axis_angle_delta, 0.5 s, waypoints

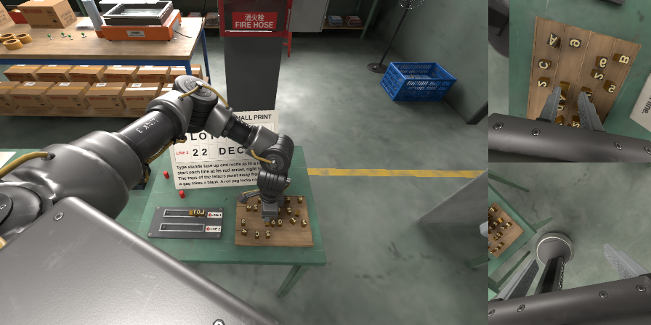R 441 -318 395, 0 0 -100, 0 -100 0, 110. L 457 129 65, -1 0 -100, 89 46 -1, 30. Base. Head 28 50. Camera 119 35 743, 57 30 -77, 47 -88 0

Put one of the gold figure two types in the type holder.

right position: 0.0 0.1 0.0
left position: 4.9 -12.2 -1.8; rotation: -0.25 -0.78 0.57 0.7
base: 0.0 0.0 0.0
head: -0.1 0.0
